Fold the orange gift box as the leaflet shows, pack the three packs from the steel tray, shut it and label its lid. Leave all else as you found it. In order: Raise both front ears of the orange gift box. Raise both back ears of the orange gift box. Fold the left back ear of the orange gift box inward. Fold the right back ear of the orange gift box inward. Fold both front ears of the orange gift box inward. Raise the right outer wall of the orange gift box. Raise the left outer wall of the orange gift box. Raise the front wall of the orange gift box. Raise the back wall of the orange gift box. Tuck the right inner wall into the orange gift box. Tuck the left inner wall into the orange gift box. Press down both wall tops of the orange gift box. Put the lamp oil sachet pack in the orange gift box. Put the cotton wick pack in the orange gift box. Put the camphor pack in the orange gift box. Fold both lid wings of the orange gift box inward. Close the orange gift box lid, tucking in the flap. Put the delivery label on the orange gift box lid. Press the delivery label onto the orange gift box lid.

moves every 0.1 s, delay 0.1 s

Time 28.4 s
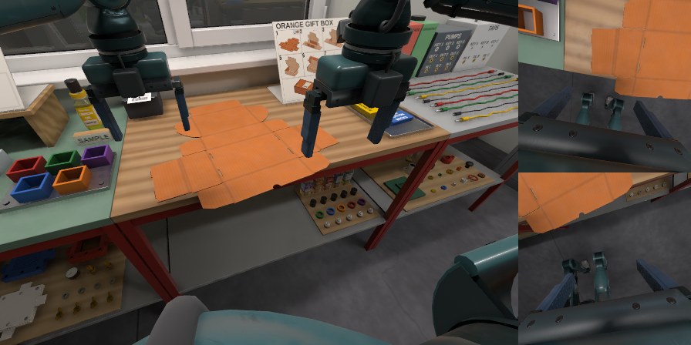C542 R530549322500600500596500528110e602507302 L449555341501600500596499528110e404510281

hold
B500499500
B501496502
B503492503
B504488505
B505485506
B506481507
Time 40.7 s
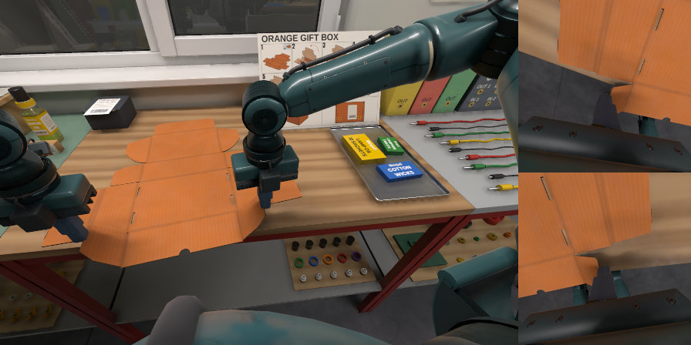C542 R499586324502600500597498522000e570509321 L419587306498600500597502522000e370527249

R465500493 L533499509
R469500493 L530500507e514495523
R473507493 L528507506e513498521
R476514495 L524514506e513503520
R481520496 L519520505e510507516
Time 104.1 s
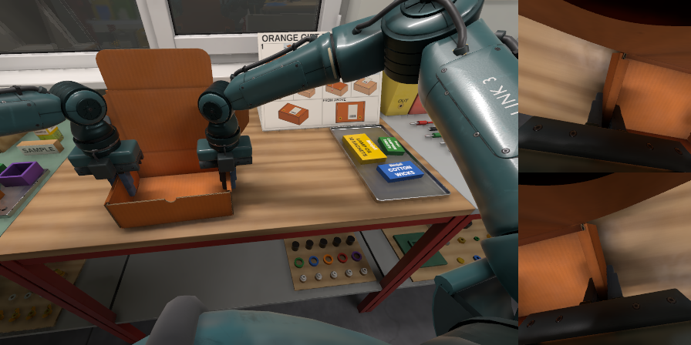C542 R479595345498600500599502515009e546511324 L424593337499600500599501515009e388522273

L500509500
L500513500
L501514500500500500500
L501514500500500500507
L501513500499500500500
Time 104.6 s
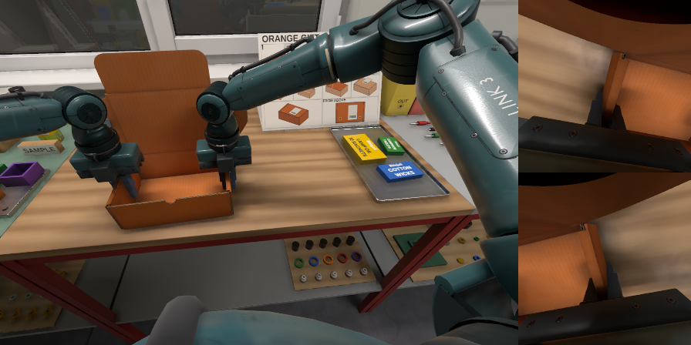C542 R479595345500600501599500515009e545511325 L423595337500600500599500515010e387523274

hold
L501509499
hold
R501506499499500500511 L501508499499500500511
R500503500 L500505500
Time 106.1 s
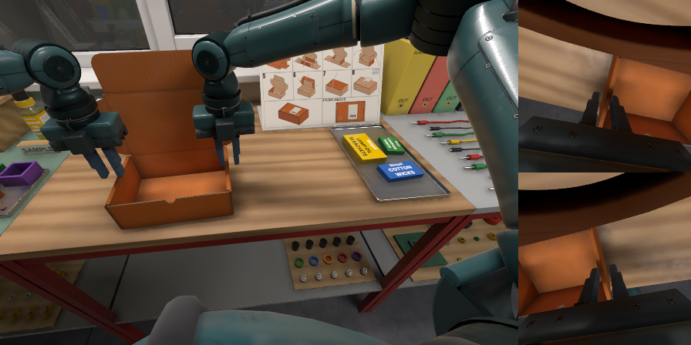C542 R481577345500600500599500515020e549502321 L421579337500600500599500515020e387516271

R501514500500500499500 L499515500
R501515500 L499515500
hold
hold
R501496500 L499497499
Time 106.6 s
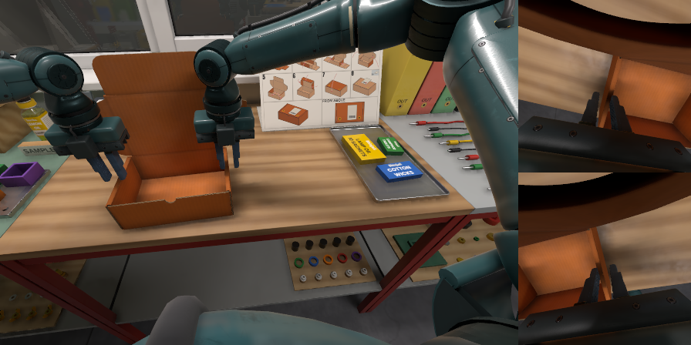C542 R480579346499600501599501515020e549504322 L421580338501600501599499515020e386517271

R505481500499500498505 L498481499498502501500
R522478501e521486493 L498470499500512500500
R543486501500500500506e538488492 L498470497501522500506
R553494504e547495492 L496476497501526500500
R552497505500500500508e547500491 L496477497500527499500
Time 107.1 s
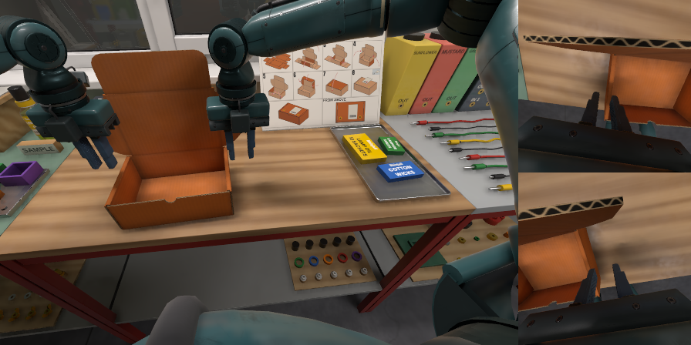C542 R491572346500600500599500515031e559499319 L420570336500600500600500497023e386513269

R551498509 L496477497500527499500
R549500515499500499508e540515494 L496477497501526499506
R548503521499500499500 L495477497501527499500
R547504525500500499508 L495477497500527500500e501492496
R547504525e526517494 L496477497500527500500e502491497
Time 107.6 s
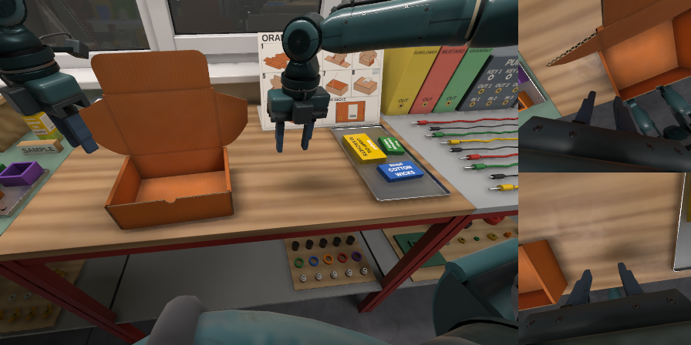C542 R518571352499600500599501515047e582504314 L418557334503600501586499448032e385511266

R547505525500500499508e525520495 L496477497501527499506e501494498
R546505526e520516495 L495479500501527499500e502496500
R546504526500500500509e515512494 L494482506500527500504e507496505
R546504525e512509495 L492488521500525500500e515499516
R546505525500500499508e509508497 L490494534501523499504e524502526
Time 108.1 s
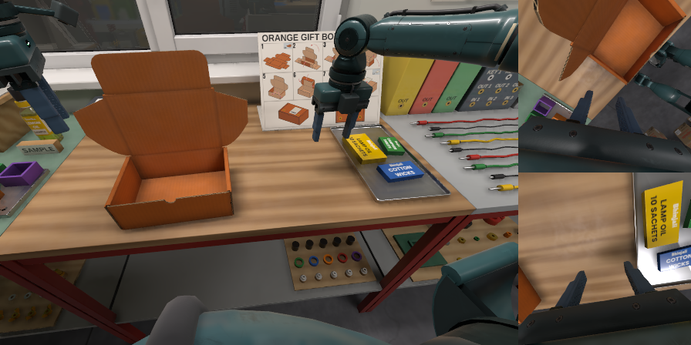C542 R544573367499600500599501516072e594513311 L415545335504600501549499413042e387507266

R542504523e505507499 L489499539500520499500e531505530
R537503521e502506500 L489502538501517500500e536504532
R537503520500500500508e500505502 L492502530501512500500
R539504521 L496501515501506500500
R533502518 L499501504
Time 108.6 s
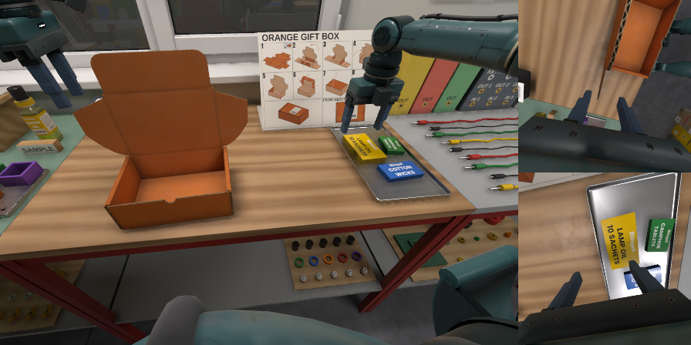C542 R567576379499600499599501516088e597517310 L410544353506600500516499401046e404509281

R519501510
R507500505
R502500502
hold
hold
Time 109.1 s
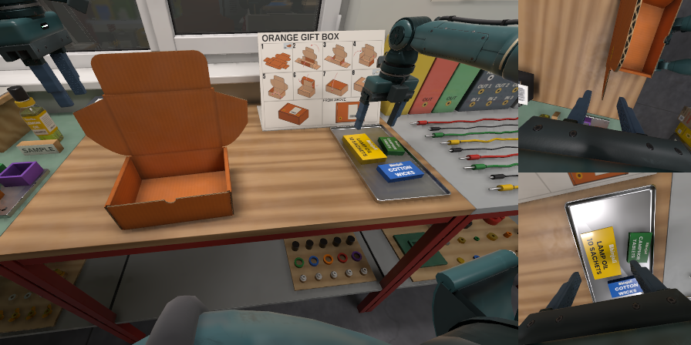C542 R577576384500600499599501516088e596519312 L410544354506600501515500401046e404509282

R498516502
R497532504500501500500
R498537503
R499534502
R499527501501500500500
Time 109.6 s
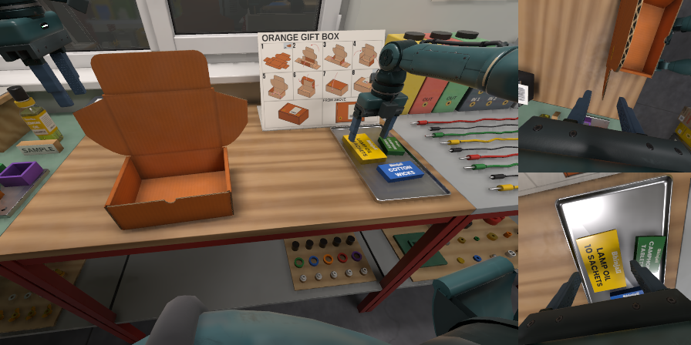C542 R576589386500600499599500515088e595523314 L410544354506600501515500401046e404509281

R499520500
R500511500
hold
hold
R500499500500500500497
hold
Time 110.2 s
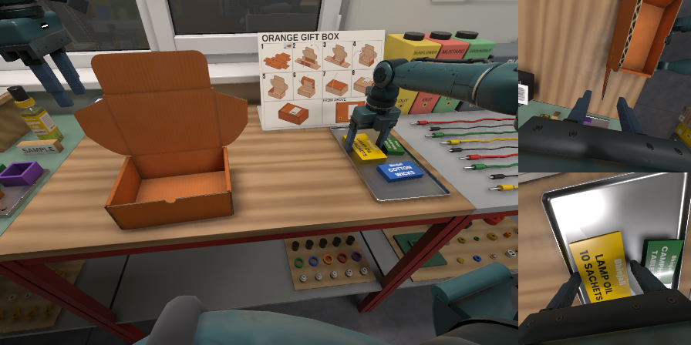C542 R576596386500600500599500515088e595527314 L410544354506600501515500401046e404509282

hold
R500500500500500500497
hold
R500500500500500500497
hold
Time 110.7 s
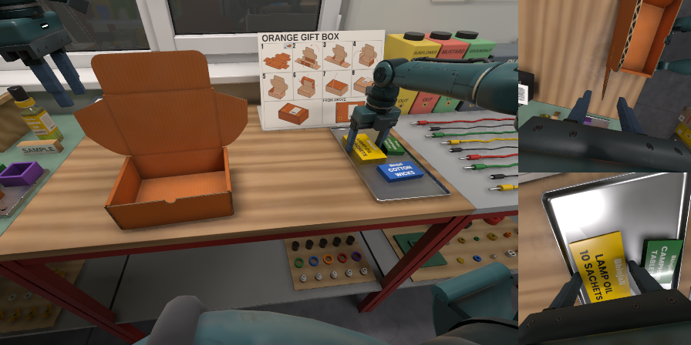C542 R576596386500600500599500515079e595527314 L410544354506600501515500401046e404509282

R500500500500500500497
hold
R500500500500500500497
hold
R500500500500500500497
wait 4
R496478498500498500500
R491459495500494500500
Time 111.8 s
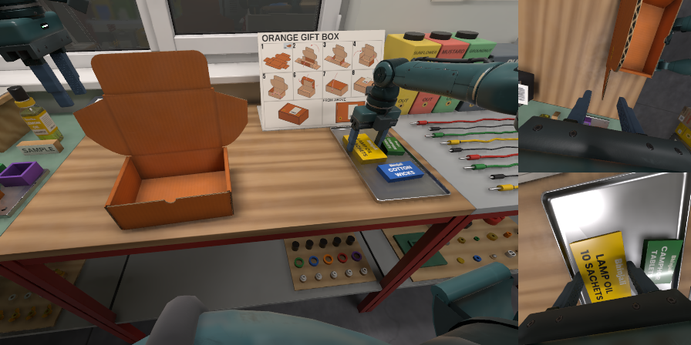C542 R576596386500600500599500515075e595527314 L410544354506600501515500401046e404509282

R479462487500487500500
R468477481500481500500
R463487479500478500500
R461491478499477500500e498491499
R461492477499476500500
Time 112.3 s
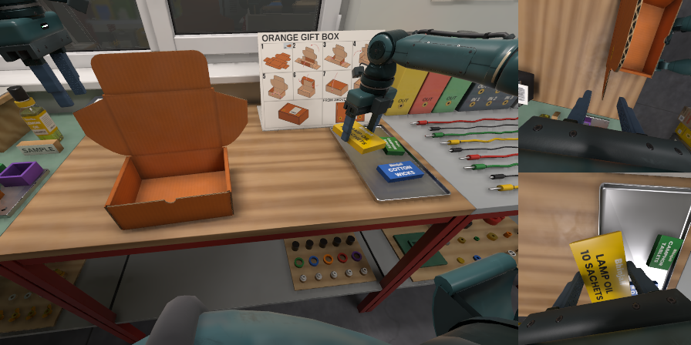C542 R563581378500600501591500541075e597521311 L410544354506600501515500401046e404509281

R462492478500477500500
R462492478500477501500
R461492478499477501500
R462492478499477500500e488492506
R462493478499477500500e487491506
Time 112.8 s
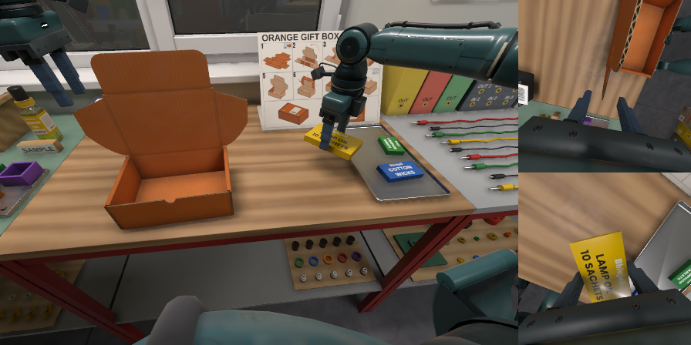C542 R542576366500600500564500577075e595518312 L410544354506600501515500401046e405509282

R462492478500477500500e485492507
R462493477500477500500e484493507
R462492478500477501500e481493508
R460492478499477501500e478493509
R455493480500479500500e471493511
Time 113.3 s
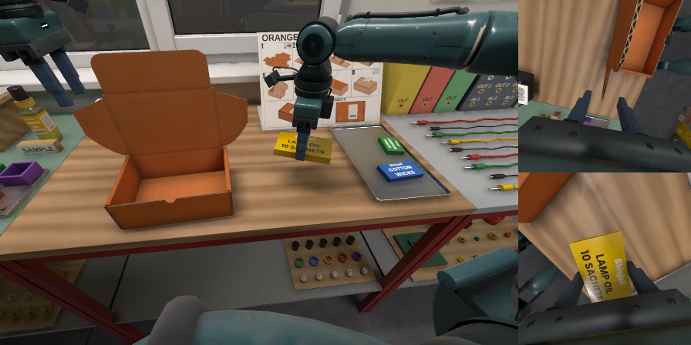C542 R521572353500600500525500597075e586513316 L410544354506600501515500401046e405509282

R451495483500482500500e464493512
R448497488500487500500e458494512
R447499492500492500500e454497511
R446500494500493501500e451500509
R446500495500494501500e451501505
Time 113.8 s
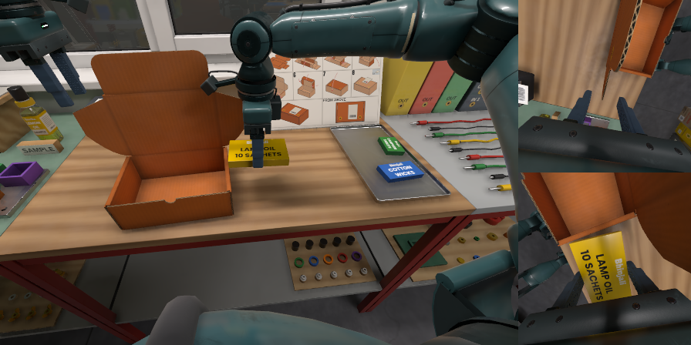C542 R493570345501600500495500600075e565510323 L410544354505600501515500401046e404509282

R446500495500495500500e449503502
R447502495500496500500e448504499
R446505495e448506495
R451507495501499501500e451509493
R470505497e471506494
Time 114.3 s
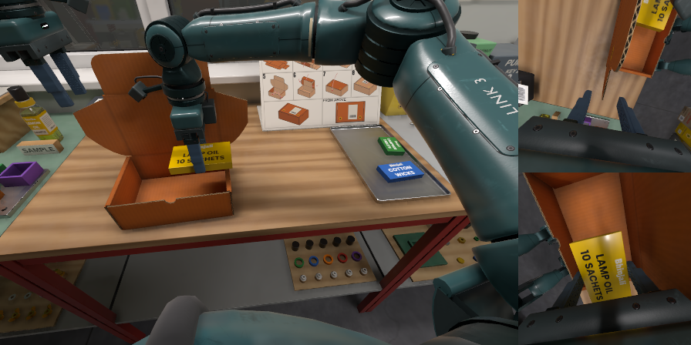C542 R463572342501600499486501599075e536512323 L410544354506600501515500401046e404509281

hold
hold
hold
hold
hold
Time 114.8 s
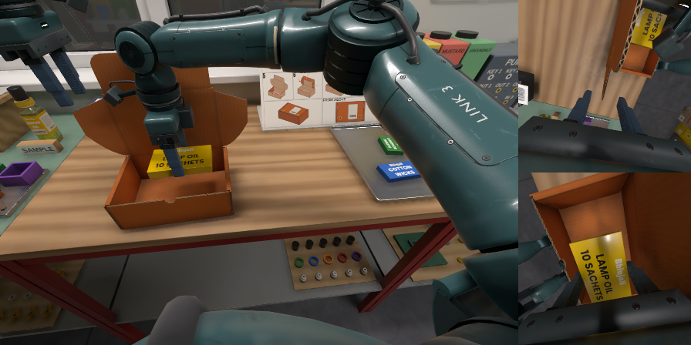C542 R456573342500600500486500599075e528513322 L410544354506600501515500401046e405509282

hold
R500499501
hold
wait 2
R500519500
R500538500
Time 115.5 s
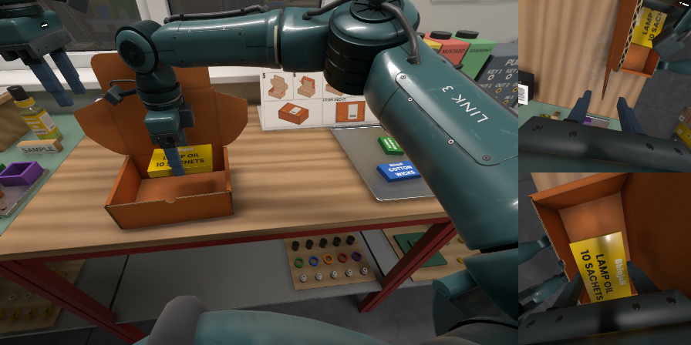C542 R456573342500600500486500599075e528513322 L410544354506600501515500401046e405509282

R500544500
R500540500e498517503
R500533499
R500523500500500500513
R500511500
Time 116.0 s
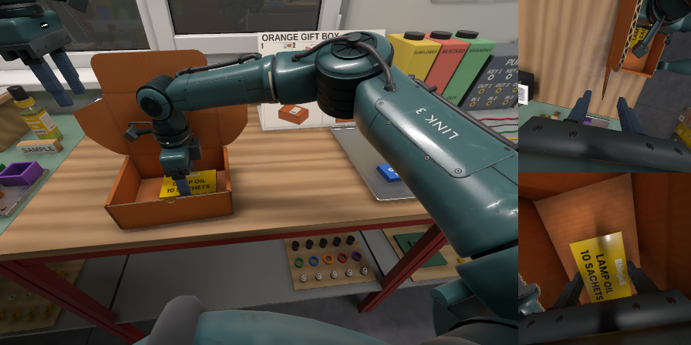C542 R456593342500600500486500599075e527523324 L410544354506600501515500401046e405509282

hold
hold
R500500500
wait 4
R500500499
hold
hold
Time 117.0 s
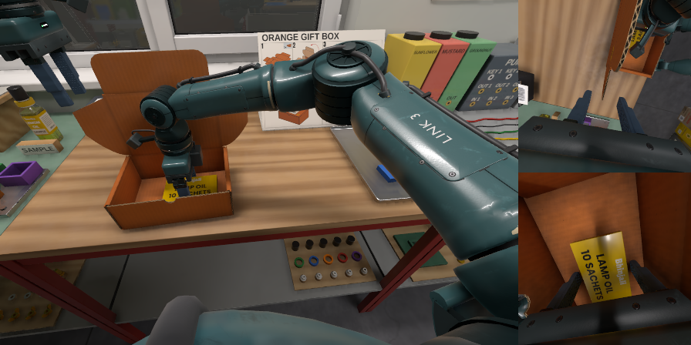C542 R456596342500600500486500599088e527525324 L410544354506600501515500401046e405509282

hold
R500478500
R500456501
R502448501e504472495
R508453501
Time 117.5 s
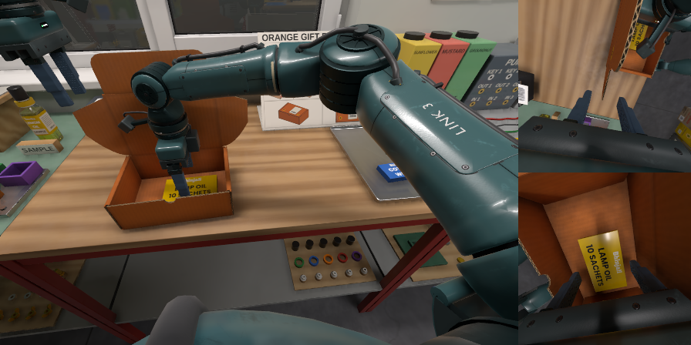C542 R456584342500600500486500599088e528521324 L410544354506600501515500401046e405509282

R524467502
R540483504
R549493505e548492505
R551498505e548494502
R551500504e548497500
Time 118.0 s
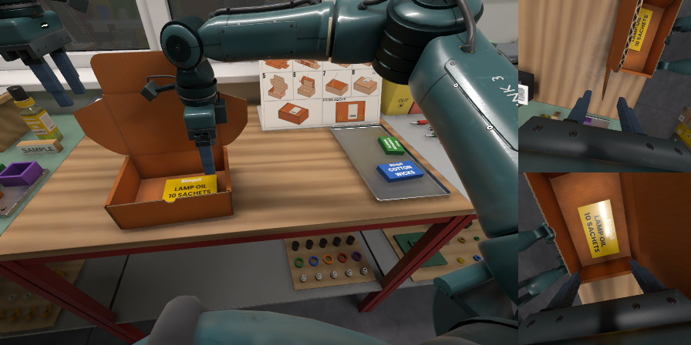C542 R474571343499600501486499599088e544511324 L410544354506600501515500401046e405509282

R551500505e547499497
R551500505e546501494
R551500505e545503491
R551499505499500499500e544504489
R551500505e542506487
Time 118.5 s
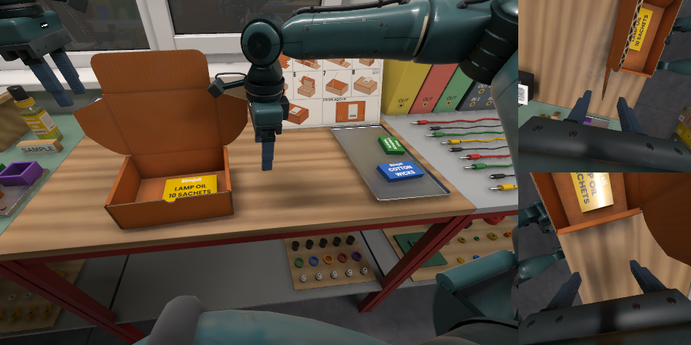C542 R503571346499600501486499599088e571511321 L410544354506600501515500401046e405509282

R550502507e540507485
R550503508500499500497e538509483
R550503508e535510482
R551504508e533511481
R550504508500499499500
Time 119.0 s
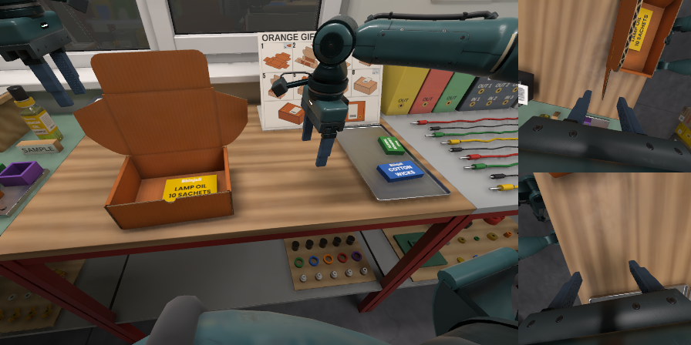C542 R530572350499600500485500599085e594516312 L410544354506600501515500401046e405509282

R551504508499499499497
R551504508
R550503508500500500497
R550503508
R550503508500499499497
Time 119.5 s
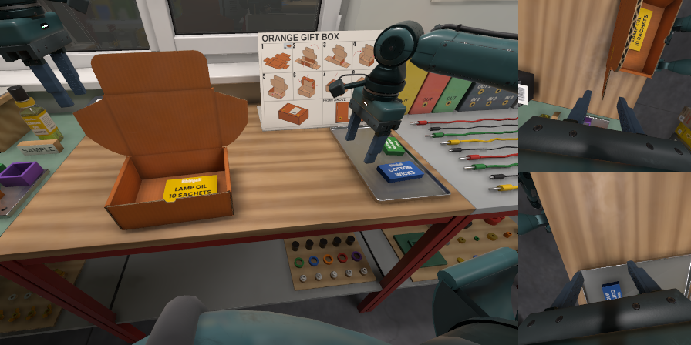C542 R558574354499600500484500599079e609523301 L410544354506600501515500401046e404509282

R550503508e513507484
R550504508500499499497e512506484
R548503508e510507486
R543503507500500500497e508506488
R528502504
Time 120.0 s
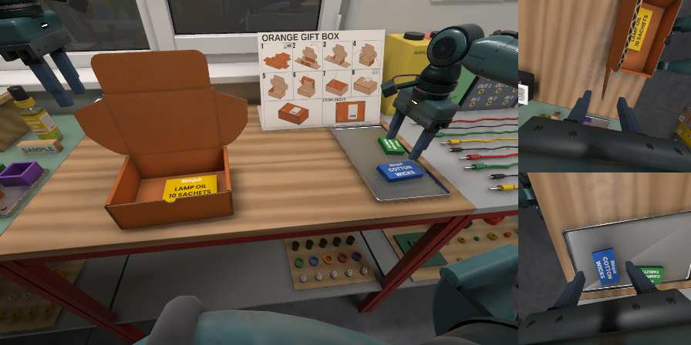C542 R585576359500600500482500598070e616528291 L410544354506600501515500401046e404509282

R513501502
hold
hold
hold
hold
R500516500
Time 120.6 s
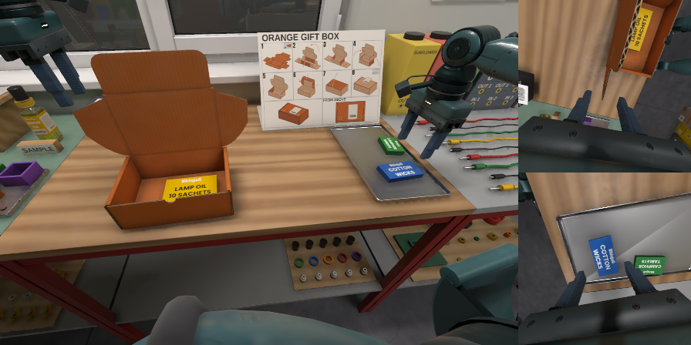C542 R591576360500600500482500598070e618529290 L410544354506600501515500401046e405509282

R501532499500499500500
R501537499
R501533499
R501527499
R500520500
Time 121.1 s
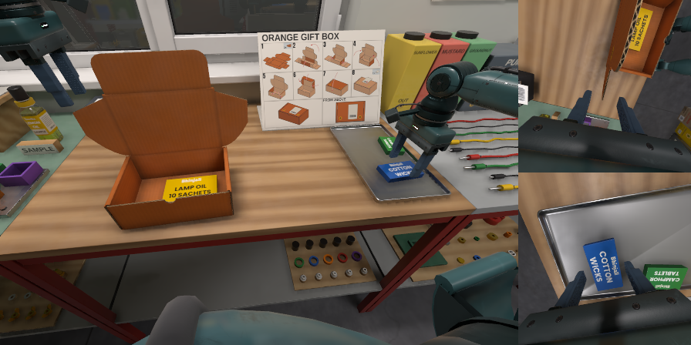C542 R591592359500600500481500598070e618532289 L410544354506600501515500401046e405509282

R500511500
R500503500
hold
R500499500500500500497
hold
R500500500500500500497
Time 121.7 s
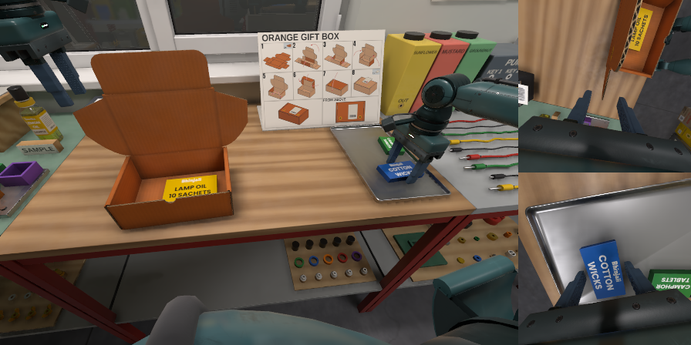C542 R591596359500600500481500598068e618533290 L410544354506600501515500401046e405509282

R500500500500500500497
R500500500500500500497
R500500500500500500497
R500500500500500500497
R500500500500500500497
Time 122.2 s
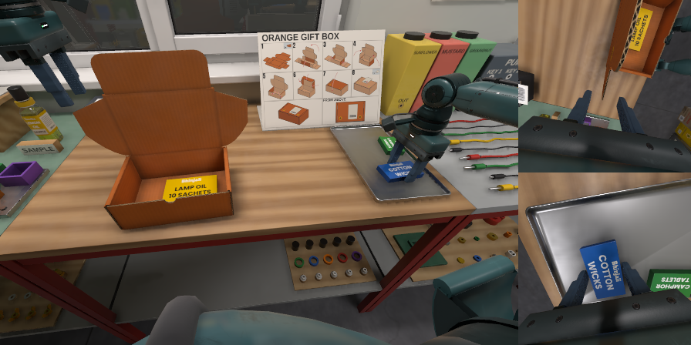C542 R591596359500600500481500598061e618533290 L410544354506600501515500401046e405509282

R500500500500500500497
R500500500500500500497
R500500500500500500497
R500500500500500500497
hold
R500500500500500500497
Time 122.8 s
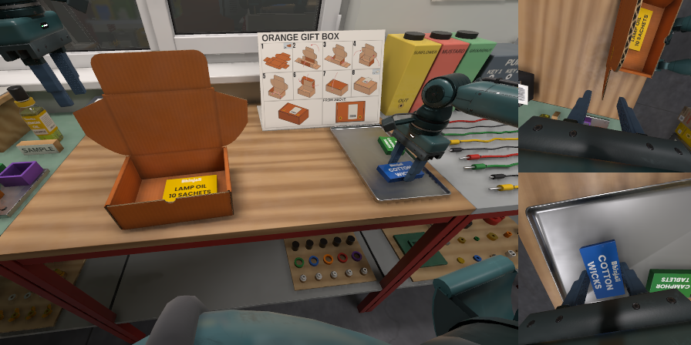C542 R591596359500600500481500598054e618533290 L410544354506600501515500401046e405509282

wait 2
R496479500
R490460499
R475463496
R460477494500501500500e493487509
R452486494
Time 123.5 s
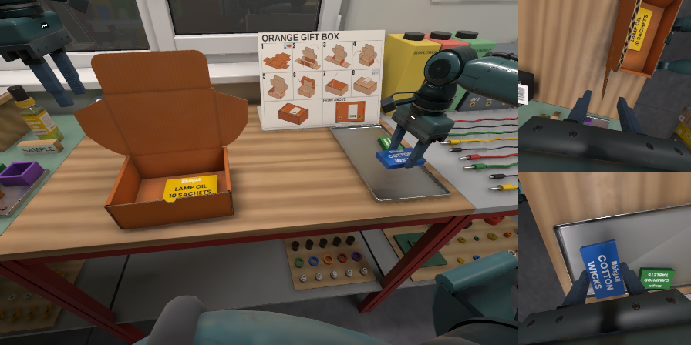C542 R583583358500600500482500598054e618531290 L410544354506600501515500401046e404509282

R450490493
R450492492500501500500
R449492492
R449492492
R449492492e477485521
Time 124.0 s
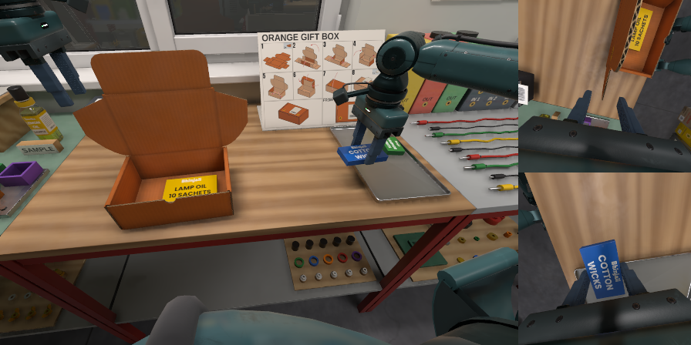C542 R556577354500600500483500599054e610524300 L410544354505600501515500401046e405509282

R450492492500501501500e474484521
R450492492e472486521
R449492492e469488521
R450492492500501500500e466488520
R450492492e464487518
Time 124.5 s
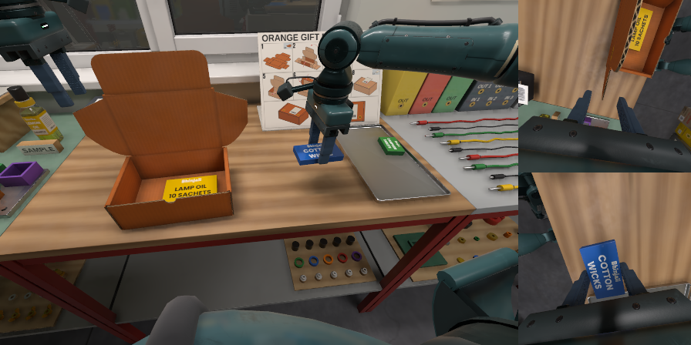C542 R528573349500600500484500599054e595516311 L410544354506600501515500401046e404509282

R449493493
R449495494
R449497494
R449498494e456493511
R449499494500501501500e454493508
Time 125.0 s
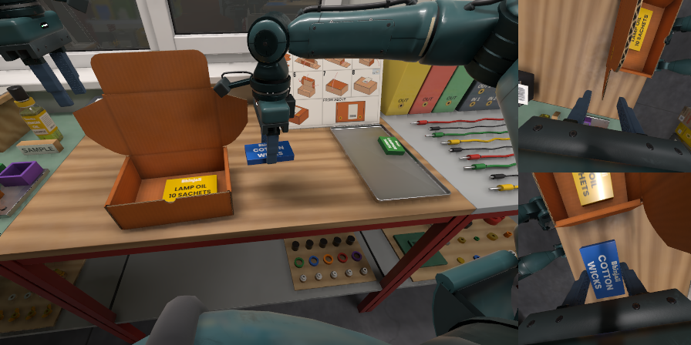C542 R500570346501600500485500599054e573511321 L410544354505600501515500401046e405509282

R449500495
R449500496
R449501496
R449503495e451503498
R449505495501500500500e450504494
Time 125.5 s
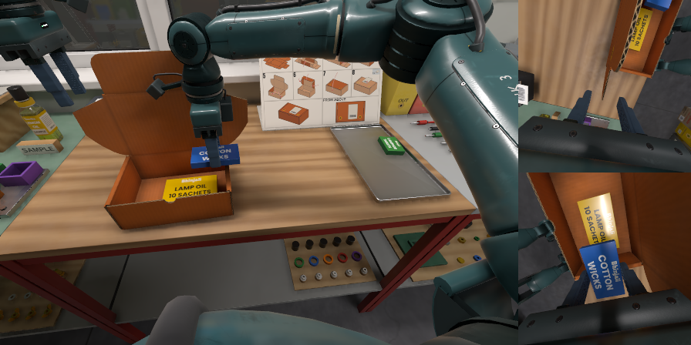C542 R471571343500600499486501599054e547511324 L410544354505600501515500401046e405509282

R454507496e454508492
R471505498
hold
hold
hold
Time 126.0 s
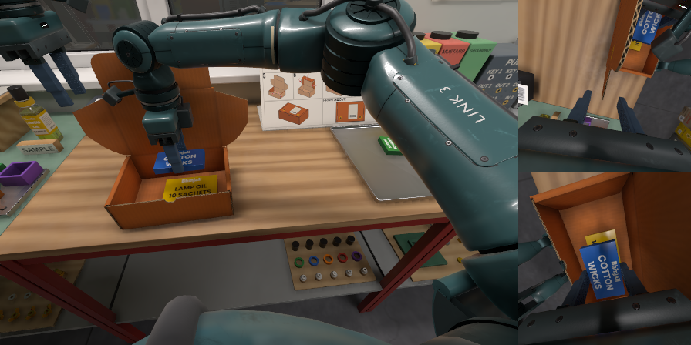C542 R456573342501600500486500599054e527514322 L410544354506600501515500401046e405509282

R500500500
hold
R500509500
R500524501
R501534501
R501536500e500516504
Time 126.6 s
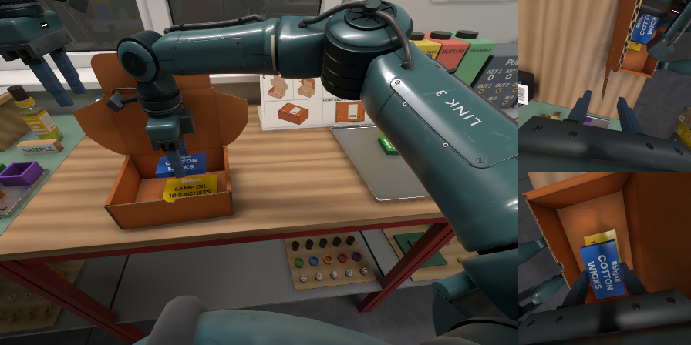C542 R455578342500600500486500599054e528516323 L410544354506600501515500401046e405509282

R500531500e500512502
R500522500500499500500
R500512500500499500513
hold
hold
